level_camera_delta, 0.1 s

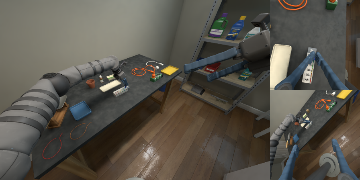R 237 181 302, -46 73 50, 89 41 22, 124. L -78 499 655, 30 92 26, 66 0 -75, 0. Camera 1435, 0 65 76, 100 0 0

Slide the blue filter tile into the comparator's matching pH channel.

L502503501499501499499
